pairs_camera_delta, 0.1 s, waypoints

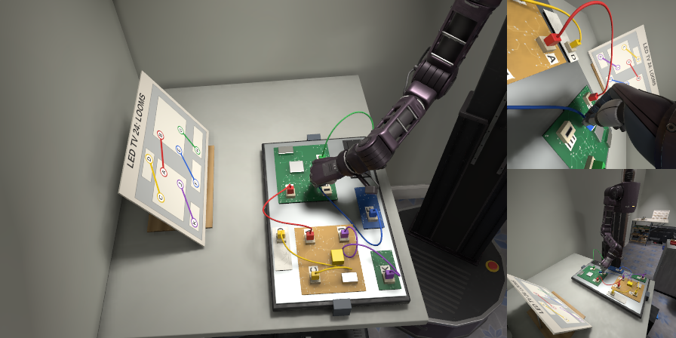R 173 40 1171, -3 30 95, -99 13 -8, 0, tips 12 35 106, 14 46 106, 6 38 53, -8 36 47, -18 35 43. Base. Camera 1040, -6 -62 -78

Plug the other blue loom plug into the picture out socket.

position x=+4 y=+1 z=-9 rotation rx=-6.7 ry=+5.8 rz=+6.4 grip=+1 thumb thumb_x=+2 thumb_y=+23 thumb_z=-9 index index_x=+4 index_y=-22 index_z=-10 middle middle_x=+0 middle_y=+0 middle_z=+0 ring ring_x=+0 ring_y=+0 ring_z=+0 little little_x=+1 little_y=-1 little_z=+0 | base forward=+0 left=+0 turn_left=+0.0
